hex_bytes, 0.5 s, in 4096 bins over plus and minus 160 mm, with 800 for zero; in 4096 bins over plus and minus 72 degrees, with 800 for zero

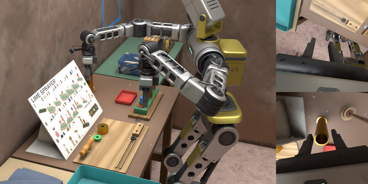R -221 872 1796, 0 100 0, -1 0 100, 52. L 56 731 1299, 0 100 0, 9 0 100, 36. Base. Camera 1021, 2 47 88, 100 -4 0

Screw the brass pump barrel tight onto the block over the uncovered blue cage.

7FE8038E980080080087F800800800800800800AB5800800800
